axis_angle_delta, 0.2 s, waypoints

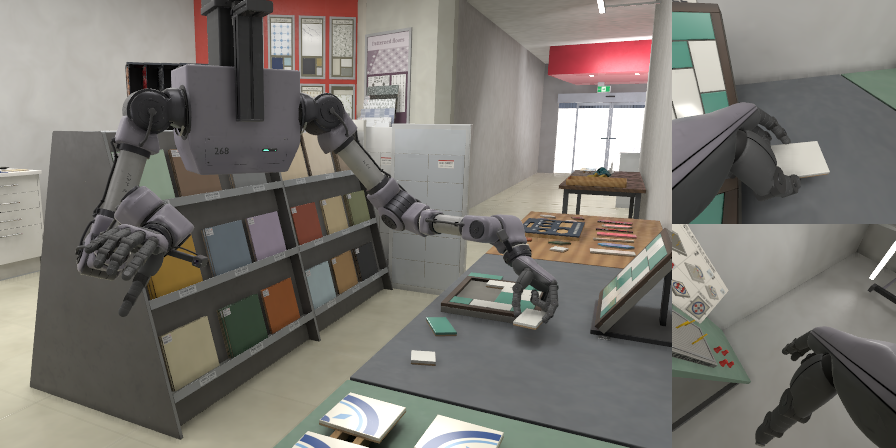R 547 -352 225, 57 -55 -61, 69 -8 72, 96, tips 15 -12 123, 26 105 124, 5 106 125, -16 106 122, -40 102 103. L 559 488 55, 27 -50 -82, -81 -59 9, 27, tips 14 -17 124, 23 -74 126, 5 -44 68, -11 -40 59, -27 -38 54. Base. Camera 1375 -436 467, -87 46 -18, 47 88 1

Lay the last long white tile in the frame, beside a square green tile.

right position: -0.1 0.0 0.0; rotation: -0.84 0.23 -0.50 0.1
left position: -3.3 0.5 1.3; rotation: -0.06 0.05 1.00 13.0; gripper: 1.3; thumb: 0.3 -1.2 -0.1; index: -0.1 1.3 -0.2; middle: 0.0 0.0 -0.2; ring: 0.0 -0.1 -0.2; little: 0.0 -0.1 -0.1
